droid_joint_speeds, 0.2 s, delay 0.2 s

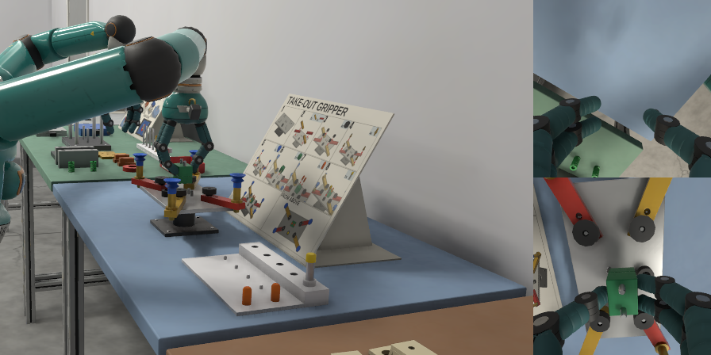R joints 131 54 -76 98 110 -94 -112, 483 -57 978, -1 2 -100, -99 -12 1, 23, tips 0 -20 145, 12 20 146, -12 20 146. L joints 134 104 -81 121 -64 101 -94, 392 335 1005, 0 0 -100, -78 -63 0, 41, tips 0 30 145, 12 -29 146, -12 -29 146. Torso joints 366. Base. Camera 250 -1367 1217, 29 94 -19, 96 -29 5

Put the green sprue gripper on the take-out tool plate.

[-0.01, -0.02, -0.01, -0.03, -0.02, 0.01, -0.02, 0.94, 0.000, 0.000, 0.000, 0.000, 0.000, 0.000, 0.000, 0.000, 0.000, 0.00, 0.00, 0.00, -0.01, 0.00, 0.00, 0.00, 0.67, 0.000, 0.000, 0.000, 0.000, 0.000, 0.000, 0.000, 0.000, 0.000, 0.000, 0.000, 0.000, 0.00]
